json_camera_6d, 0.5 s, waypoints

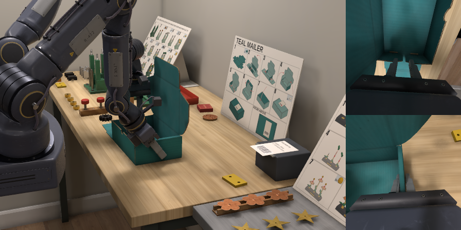R -37 115 1547, 53 70 48, 40 30 -87, 13. L -133 2 1728, 0 94 33, -92 14 -37, 31. Base. Camera 640, 0 -95 -33
{"right": {"position": [-0.037, 0.115, 1.547], "rotation": [0.751, -0.648, 0.123, 0.399, 0.298, -0.867], "gripper": 0.013}, "left": {"position": [-0.133, 0.002, 1.728], "rotation": [0.398, 0.302, -0.866, -0.917, 0.135, -0.375], "gripper": 0.031}, "base": [0.000, 0.000, 0.000]}

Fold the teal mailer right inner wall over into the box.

{"right": {"position": [-0.037, 0.124, 1.553], "rotation": [0.750, -0.650, 0.123, 0.400, 0.296, -0.867], "gripper": 0.012}, "left": {"position": [-0.135, 0.013, 1.731], "rotation": [0.398, 0.301, -0.867, -0.917, 0.124, -0.379], "gripper": 0.034}, "base": [0.000, 0.000, 0.000]}
